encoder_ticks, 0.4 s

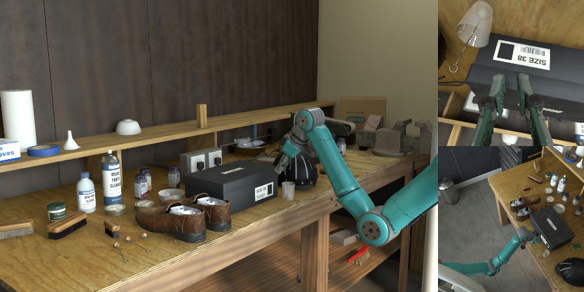R joints 46 36 111 -5 -112 -15, 756 -503 140, 34 -47 -81, 61 77 -19, 15. Camera 1028 1082 534, -3 -98 -19, -100 4 -2
2576,2454,3314,1994,778,1883,15

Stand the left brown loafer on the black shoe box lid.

2460,2461,3323,1923,781,1499,15
